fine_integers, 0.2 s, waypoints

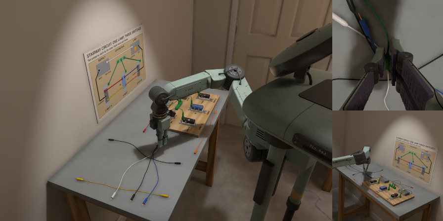R 609 201 51, 0 0 -100, -100 -7 0, 7. Base. Camera -180 715 823, 69 -48 -54, -58 -81 -2
60949,20059,5068,22976,-21412,9,730,0,0,0

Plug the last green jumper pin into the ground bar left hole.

60950,20059,5868,23006,-21401,5,32,-4,43,-3
